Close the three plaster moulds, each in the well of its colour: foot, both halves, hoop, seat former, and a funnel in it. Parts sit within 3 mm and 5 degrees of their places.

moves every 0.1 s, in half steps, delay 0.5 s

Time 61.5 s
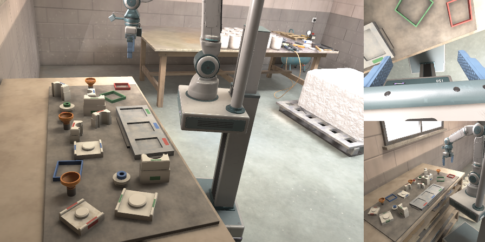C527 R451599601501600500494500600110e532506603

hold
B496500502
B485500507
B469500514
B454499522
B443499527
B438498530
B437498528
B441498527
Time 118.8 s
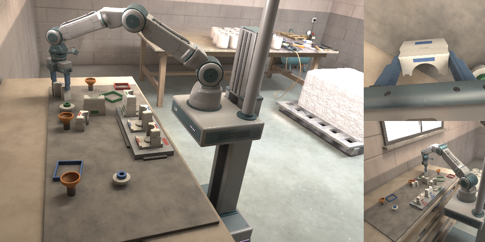C527 R375640580501600499586499450075e458553573

R602404430500424500500
R607412427500420500500
R607440424501420498500
R607466424500420497500
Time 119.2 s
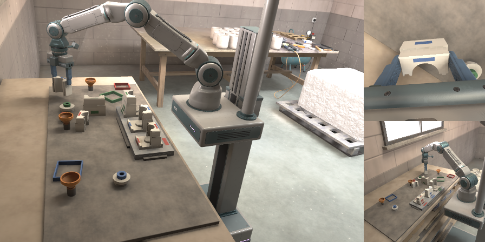C527 R380628577500600500592499461075e466541572

R607488424500420497500
R605496425500420497500
R607500424500420500500
R605500425500420500500
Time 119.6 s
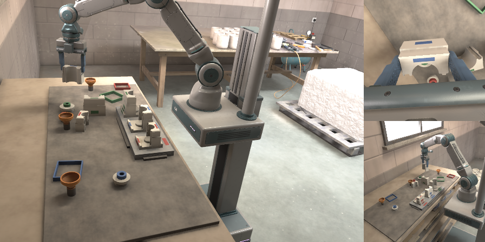C527 R398611565500600500600500505075e481526570

R607498427500420500500
R605498425500420497500
R605498423500420497500
R605498425500420500500
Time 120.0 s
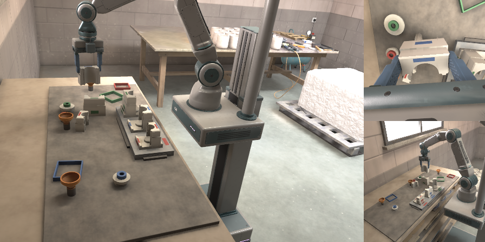C527 R419607550500600500582500557075e498516569

R604504427500422500500
R598514432500426500500
R578540444500442497500
R554564461500458497500
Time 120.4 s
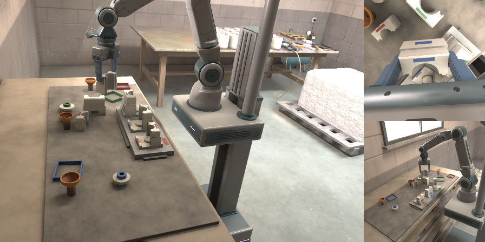C527 R440607535500600500539500592075e512510568

R529582480498478499500
R512582492
R504562498500498500500
R500536500e470510496
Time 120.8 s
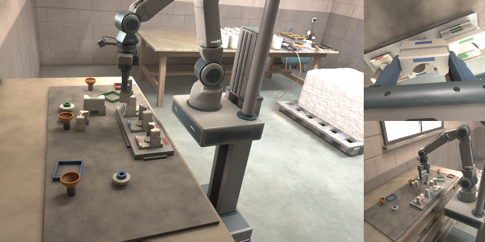C527 R461609520500600501485499599075e522508566

R499514502
hold
hold
hold
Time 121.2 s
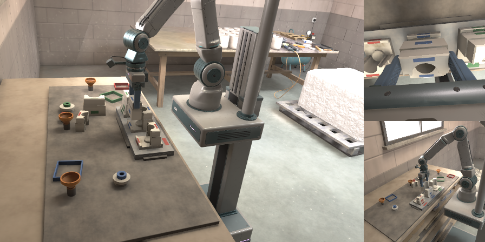C527 R468623515500600500466500594075e516509563

hold
R504502501
R509508502
R510510503
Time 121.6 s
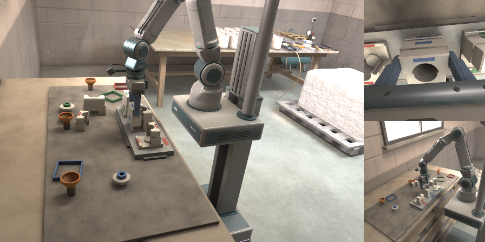C527 R468628515501600500466500594075e512511563

R508508503
R506508502
R503510500
R500512500
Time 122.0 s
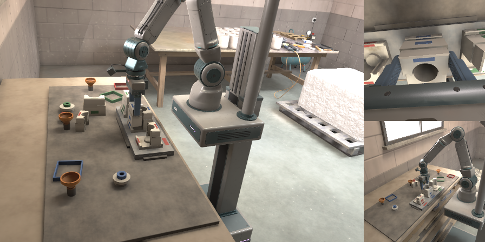C527 R469629515501600501466500594075e512511562

R500510500
R502506501
hold
hold
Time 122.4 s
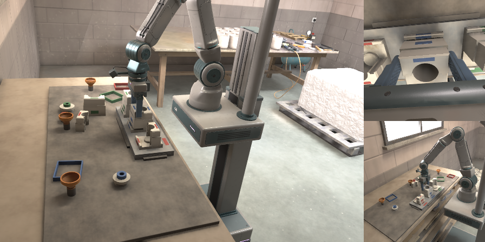C527 R470631516501600501466500594075e512511562

R500502500500500500513
hold
R500502500
hold
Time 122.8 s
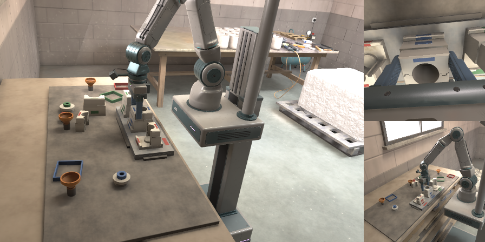C527 R470632516500600501466499594075e511511562

hold
hold
R500486500
R500470500
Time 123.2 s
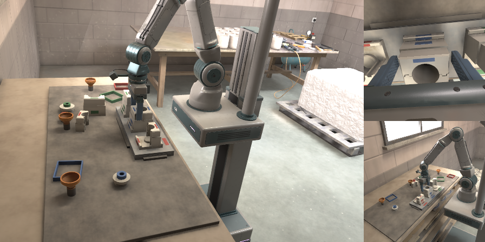C527 R470633516500600501466499594088e511511561

R496448502
R486436502500502500500
R456448501500508500500
R426474500500512500497
R390494500500518500500
R369502501500522500500
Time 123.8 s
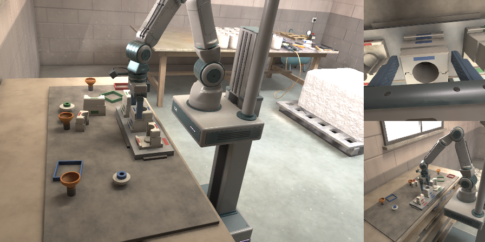C527 R470630516500600501466499594088e513511562

R358510502499524502500
R358522502499522502500
R369546501499520502500
R388564500500518500500
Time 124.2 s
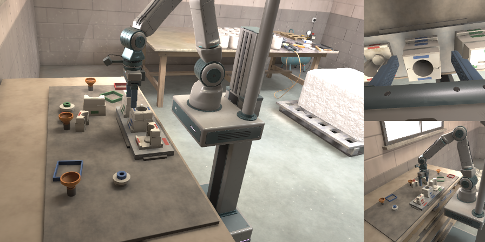C527 R463620516500600501470500595088e514510564

R424560499500512500500
R458540498500506503500
R486516499
hold
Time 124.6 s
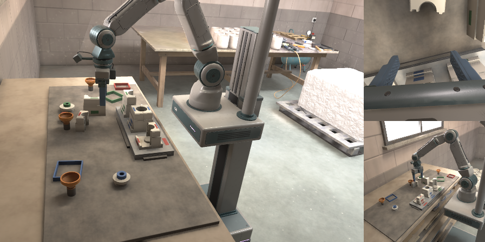C527 R432623516500600500487500599085e490521560

R500502500
hold
hold
hold
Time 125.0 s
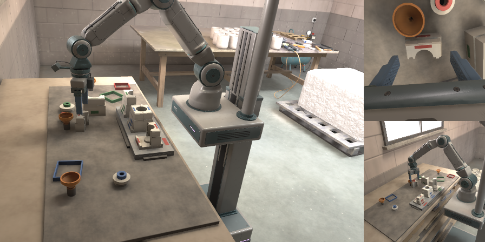C527 R419633516501600500494500600085e481528557

R498510499
R498522499500502497500
R498540499
R500546500
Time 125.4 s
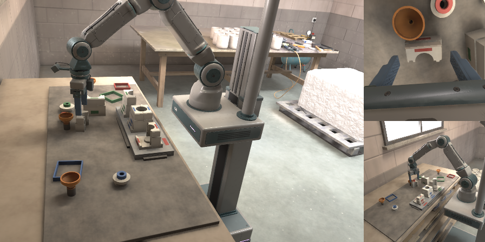C527 R418633516500600500494500600085e481529557

R500538500
R500520500
hold
hold
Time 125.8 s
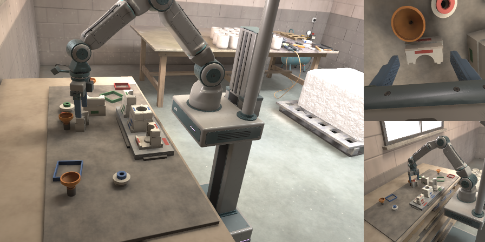C527 R418636515501600500495500600085e480530556

hold
R501500498500500500471
hold
hold
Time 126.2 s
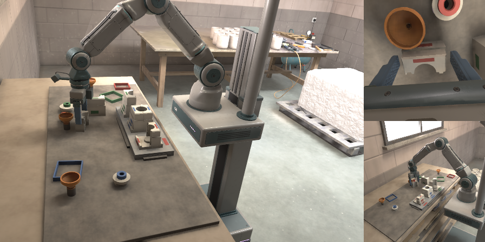C527 R418643516501600500495500600085e477533555

hold
hold
hold
R504486498
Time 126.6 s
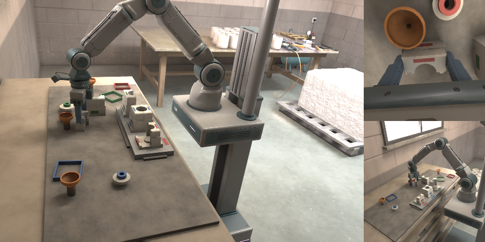C527 R418643515501600500495500600067e477533555

R512470494500498500500
R538438481500494500500e538464510
R567412467500490500500
R599396453500486500500
R620396442500484500500
R629406437500482500500
R634420435500482500500
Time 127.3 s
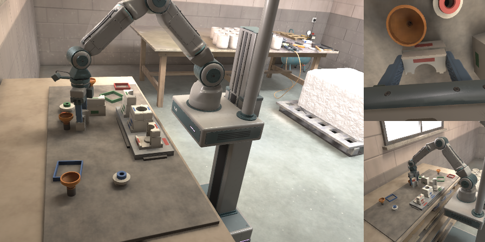C527 R420639515501600500494500600067e480530556

R634452435501482498500
R631486435501482498500
R621528441501482498500
R605558448498486499500
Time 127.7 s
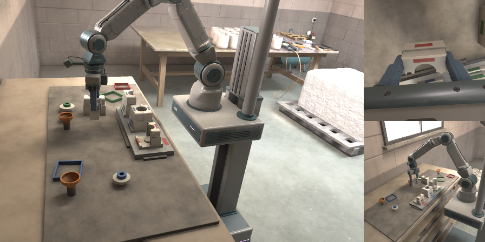C527 R440619505500600500484500599067e499517557

R574580465498490499500
R542586480
R516566492500498500500
R504540498
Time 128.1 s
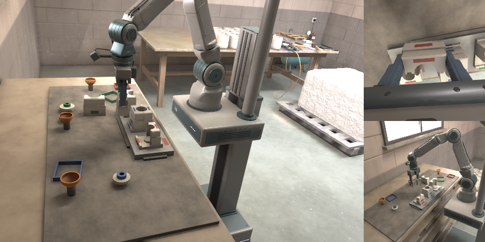C527 R463611494500600501473499596067e509513556

R500516500
hold
hold
hold
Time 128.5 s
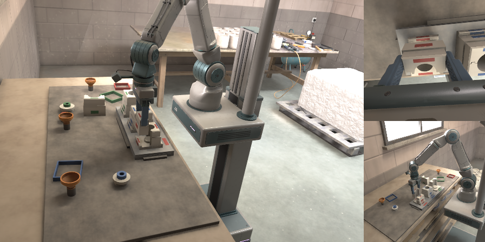C527 R479625486500600501466500594067e509515549

R505502504
R509508507
R511510509
R509508505
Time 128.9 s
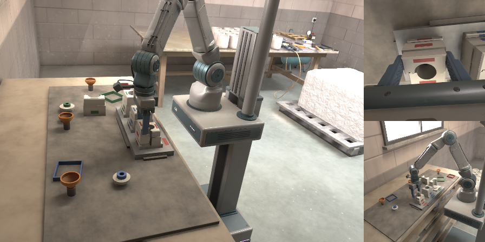C527 R479631485500600501466499594067e507516547

R504508501
R502512501
R500512500
R500510500
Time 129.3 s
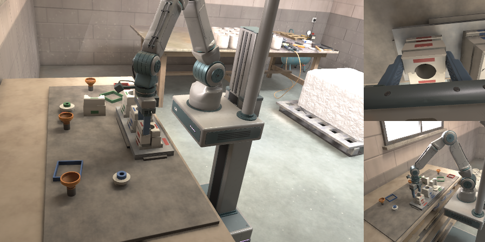C527 R481632487500600501466499594067e507516547

R500506500
hold
hold
R500504500500500500513
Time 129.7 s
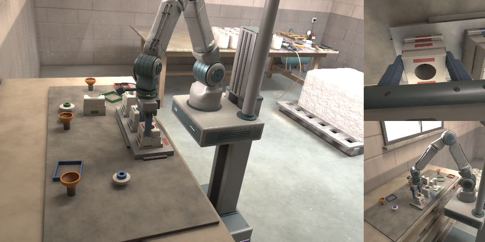C527 R481634487500600501466499594067e507516546

hold
hold
hold
hold
hold
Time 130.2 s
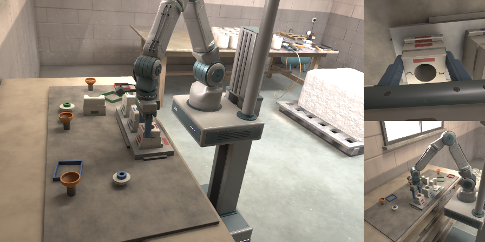C527 R481635487500600500466500594067e506517546

R502490501
R502476501
R499448502500502500500
R492428507500506500522
R478430521500518500500
